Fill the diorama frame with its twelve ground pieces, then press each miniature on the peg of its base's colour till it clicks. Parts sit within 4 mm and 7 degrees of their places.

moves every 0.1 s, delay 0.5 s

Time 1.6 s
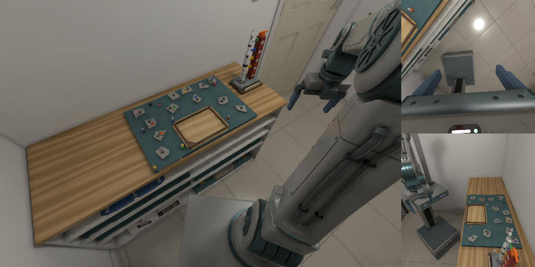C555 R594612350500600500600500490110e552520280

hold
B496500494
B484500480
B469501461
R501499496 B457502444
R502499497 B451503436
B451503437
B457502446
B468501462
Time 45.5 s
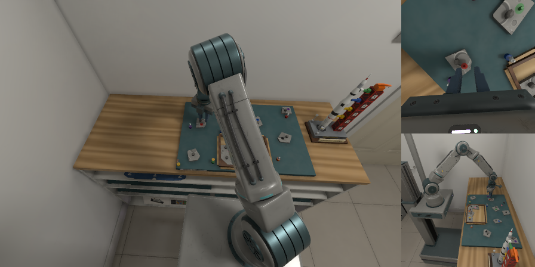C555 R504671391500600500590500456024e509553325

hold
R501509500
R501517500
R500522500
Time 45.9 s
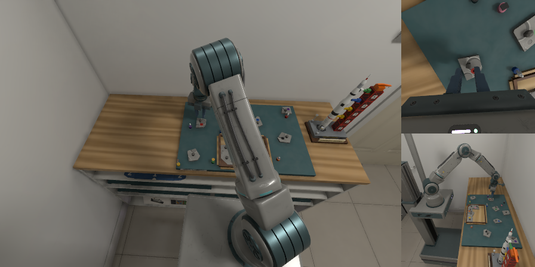C555 R502671395500600500595500469024e509556328

R500520500
R500512500
hold
R500500500
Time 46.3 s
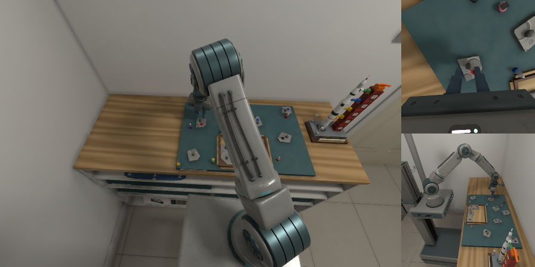C555 R502674395500600500595500469024e509557329

hold
R500500500500500500476
hold
hold
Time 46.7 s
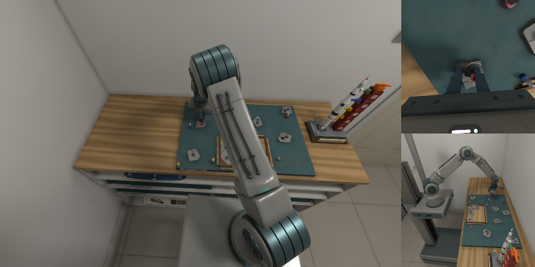C555 R502680395500600500595500469024e508561331

hold
R500499500
R500492500
R502484498
R510473490e504478485
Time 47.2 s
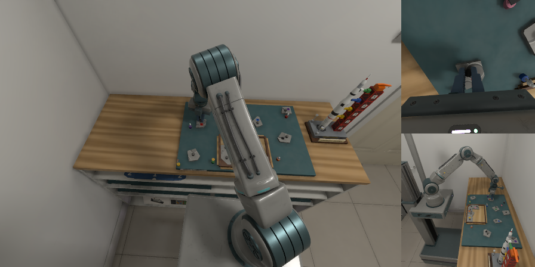C555 R502680395500600500595500469011e508561331

R520467481e509469479
R531474470500501500500
R540487462499502500500
R544497458499502500500
R545499457500502500500
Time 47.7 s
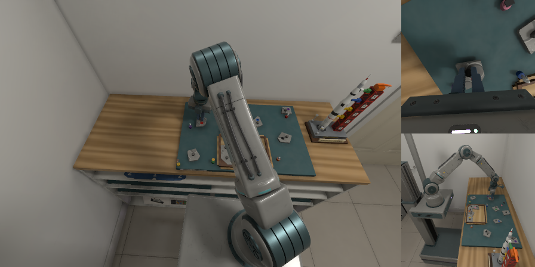C555 R502676394500600500595500469011e509559330

R545499457500502500500
R544501457
R543508459499502499500
R539516462
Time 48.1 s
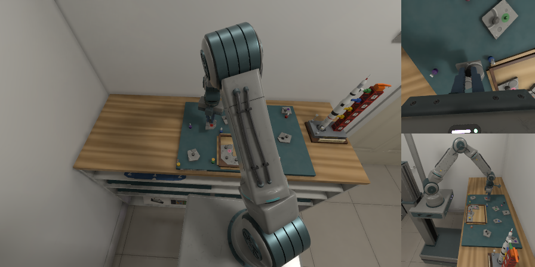C555 R516667381500600500594500467011e515546321

R528519472
R517517483500501500500
R507511493
hold
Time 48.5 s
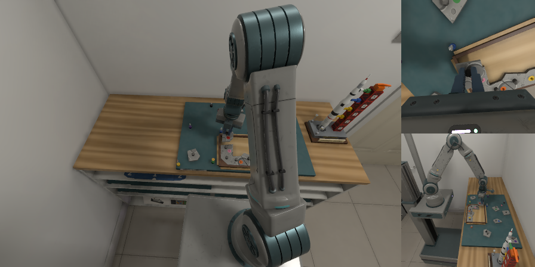C555 R535668363499600500594501465011e526537315

R500500500
hold
hold
R501501501500498500500
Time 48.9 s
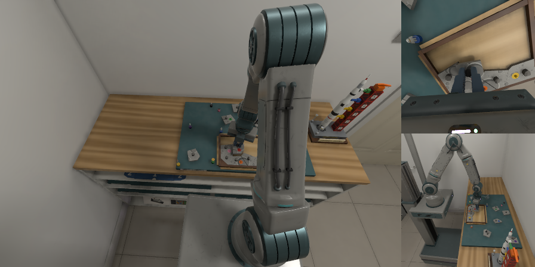C555 R545675352500600500593500463011e534537316

R501503501500497500500
R501506500
R500508500
R499508499
R499507499
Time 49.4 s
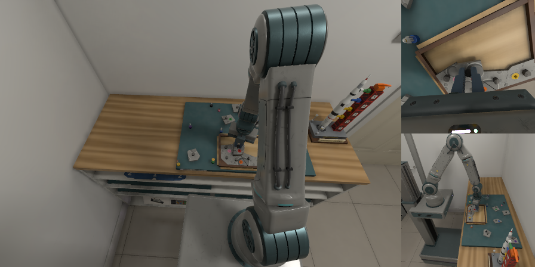C555 R546676352500600500593500463011e535537317

hold
R500501499
hold
hold
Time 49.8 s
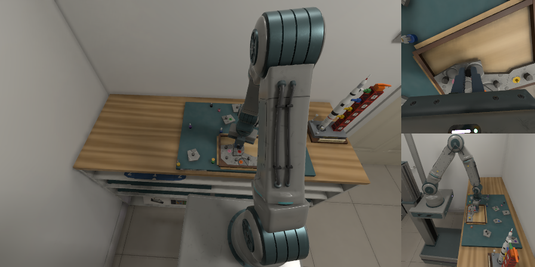C555 R546678352500600500594500466011e536539319

R500500500500500500513
hold
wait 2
R500499500
R501493501
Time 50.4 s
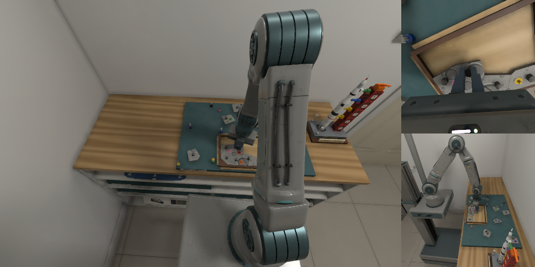C555 R545679352500600500594500465011e536540320

R503485504500499500500
R512480514500497500500
R522481526500495500500
R531488539500493500500
R536496545500492500500
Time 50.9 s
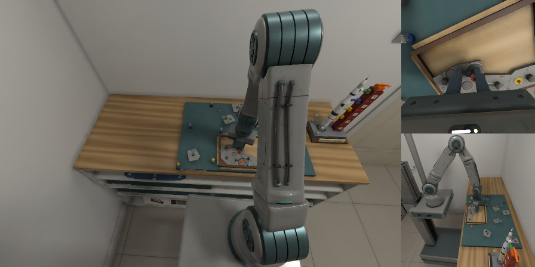C555 R545679352500600500594500465024e536540320

R539500547500491500500
R539501548500491500500
R537500546500491500500e519524522
R534501542501492500500e517524520
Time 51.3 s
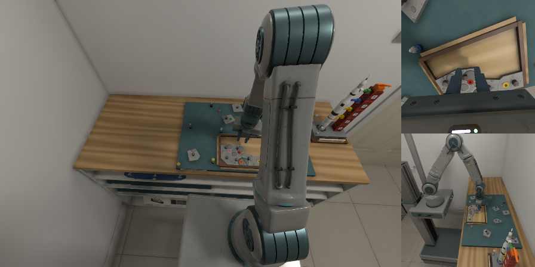C555 R552672360500600500596500470024e538537317

R525500530501495500500
R514500518501497500500
R505500508
hold
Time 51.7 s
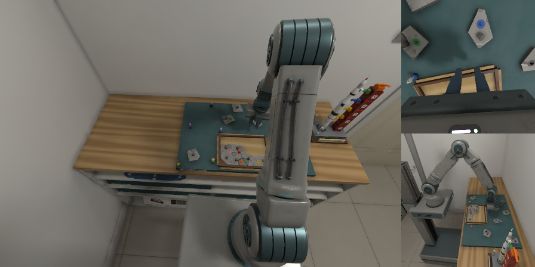C555 R568671380500600499599500483024e546545325

hold
hold
R501509500
R501518500
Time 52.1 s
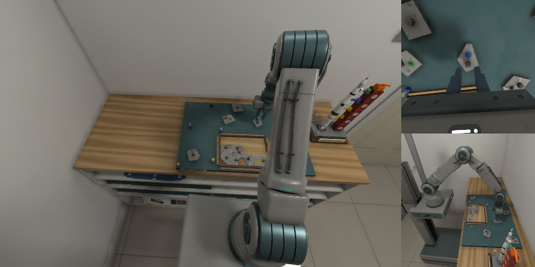C555 R577671391500600500600500490024e552552332

R500522500
R500520500
R500513500
hold
hold
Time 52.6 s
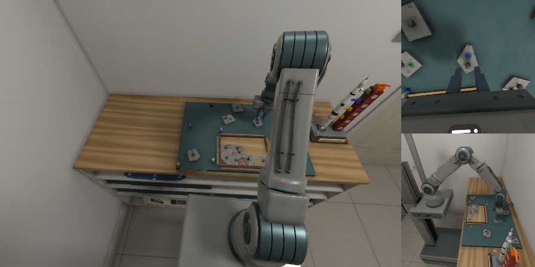C555 R577672391500600500600500490024e552553333

hold
hold
R500500500500500500476
hold
